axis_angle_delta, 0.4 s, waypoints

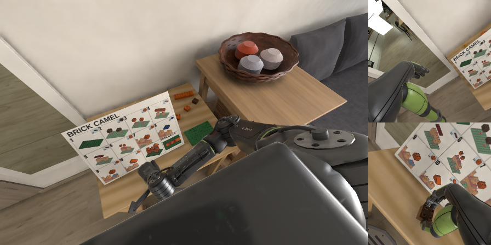R 272 49 744, 0 1 -100, 95 31 0, 26, tips 15 25 124, 24 65 125, 6 66 125, -10 40 63, -21 39 57. L 266 334 1215, 0 0 -100, -100 0 0, 96, tips 15 12 123, 21 -106 124, 4 -106 125, -13 -107 122, -28 -104 102. Base. Head -26 58. Camera 83 -28 1425, 48 -23 -85, -44 -90 0

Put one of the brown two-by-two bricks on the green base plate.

right position: 0.0 0.0 0.4; rotation: -0.77 0.25 -0.59 0.1; gripper: 1.1; thumb: 0.2 2.4 -0.7; index: -0.2 -1.3 -0.4; middle: 0.0 -1.2 -0.4; ring: 0.0 0.0 -0.5; little: 0.0 0.1 -0.4
left position: 0.0 0.0 0.0; rotation: 0.99 -0.14 0.01 0.1
base: 0.0 0.0 0.0
